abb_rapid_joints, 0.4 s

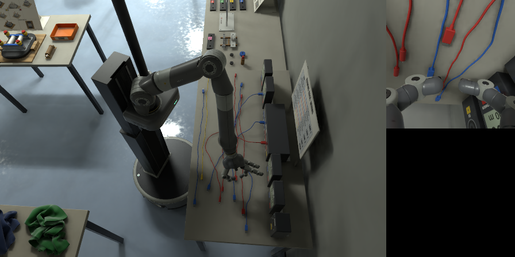R joints -27 57 -29 116 -26 -10 6, 610 -72 85, 36 -26 -89, 76 65 12, 21, tips 0 -23 158, 30 125 157, 0 21 160, -30 125 157. Torso joints 910. Base. Camera 731 -588 1507, -30 42 -86, 89 45 -8
MoveAbsJ [-26.8,56.9,-29.4,116.4,-25.8,-10.4,6.1], vmax, fine, tool0;
g_MoveTo 21.1;
Set_thumb [0.0,-23.1,158.2];
Set_index [30.3,125.0,156.7];
Set_middle [0.0,21.3,160.0];
Set_ring [-30.3,124.7,157.0];
Set_torso [910.2];
Set_base [0.0,0.0,0.0];

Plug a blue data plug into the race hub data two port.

MoveAbsJ [-22.0,60.9,-28.5,111.8,-22.9,-6.4,8.9], vmax, fine, tool0;
g_MoveTo 21.2;
Set_thumb [0.0,-23.5,157.8];
Set_index [30.3,124.6,157.0];
Set_middle [0.0,22.0,160.0];
Set_ring [-30.3,124.6,157.1];
Set_base [-0.1,0.0,0.0];
